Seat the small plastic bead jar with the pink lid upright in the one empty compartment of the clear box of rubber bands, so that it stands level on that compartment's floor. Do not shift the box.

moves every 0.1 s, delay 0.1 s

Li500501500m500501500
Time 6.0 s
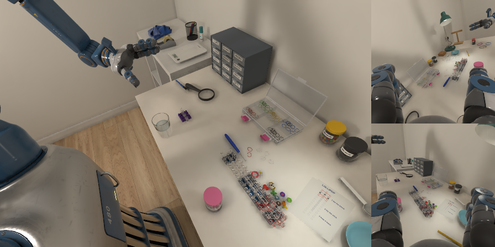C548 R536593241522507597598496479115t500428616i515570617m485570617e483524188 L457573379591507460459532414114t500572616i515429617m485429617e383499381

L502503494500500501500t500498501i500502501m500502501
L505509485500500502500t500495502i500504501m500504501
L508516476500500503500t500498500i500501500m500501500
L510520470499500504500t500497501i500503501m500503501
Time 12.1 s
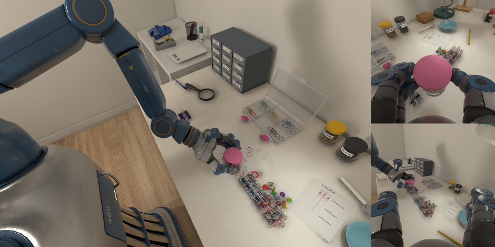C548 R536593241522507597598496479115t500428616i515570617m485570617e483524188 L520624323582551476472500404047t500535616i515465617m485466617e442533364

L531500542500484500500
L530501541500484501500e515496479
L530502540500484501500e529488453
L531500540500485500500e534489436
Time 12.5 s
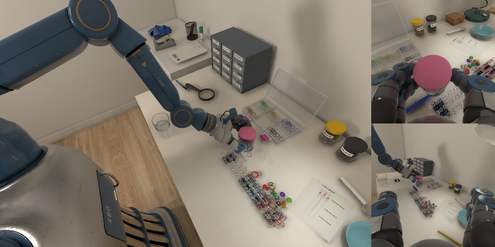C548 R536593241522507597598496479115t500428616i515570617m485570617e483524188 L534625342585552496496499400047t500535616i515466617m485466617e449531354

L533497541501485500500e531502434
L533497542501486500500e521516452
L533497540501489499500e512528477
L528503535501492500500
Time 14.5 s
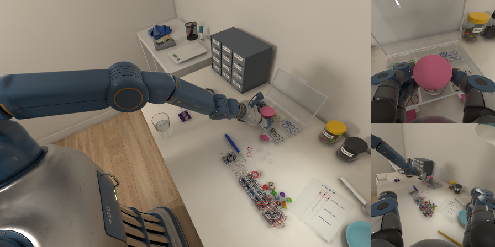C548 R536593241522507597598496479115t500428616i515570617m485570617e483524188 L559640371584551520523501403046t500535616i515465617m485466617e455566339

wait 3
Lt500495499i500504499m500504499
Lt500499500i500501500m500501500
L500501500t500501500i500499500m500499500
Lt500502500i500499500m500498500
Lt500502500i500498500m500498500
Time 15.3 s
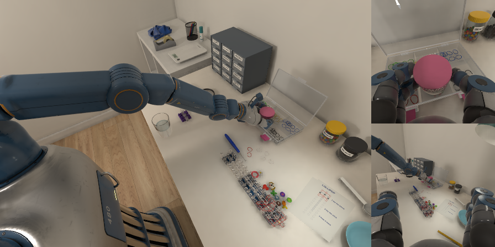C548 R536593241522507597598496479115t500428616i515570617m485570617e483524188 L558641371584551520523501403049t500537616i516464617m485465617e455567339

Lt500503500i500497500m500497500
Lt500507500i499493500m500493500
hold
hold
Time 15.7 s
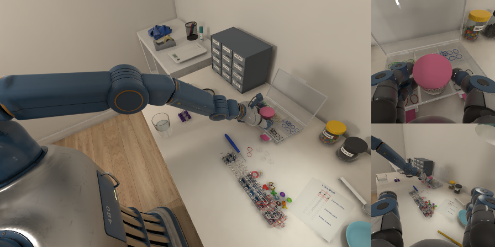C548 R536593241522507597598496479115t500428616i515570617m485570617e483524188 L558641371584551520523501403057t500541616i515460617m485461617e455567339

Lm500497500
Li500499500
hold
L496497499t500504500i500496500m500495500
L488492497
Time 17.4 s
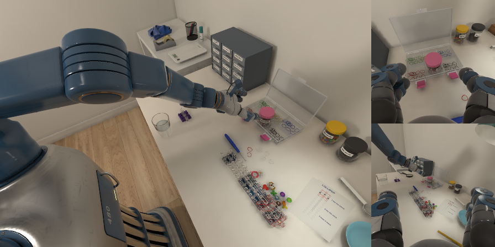C548 R536593241522507597598496479115t500428616i515570617m485570617e483524188 L539620366584551520523501403083t500554616i515448618m485448617e461537312

hold
hold
hold
hold
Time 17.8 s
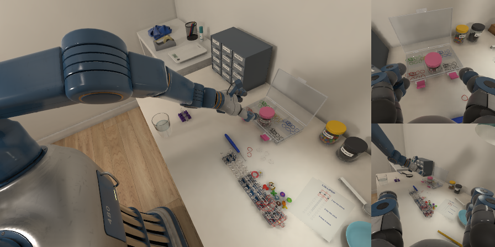C548 R536593241522507597598496479115t500428616i515570617m485570617e483524188 L539620366584551520523501403083t500554616i515448618m485448617e461537312

hold
hold
hold
hold
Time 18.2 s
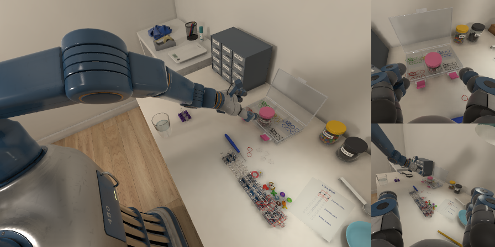C548 R536593241522507597598496479115t500428616i515570617m485570617e483524188 L539620366584551520523501403083t500554616i515448618m485448617e461537312

done
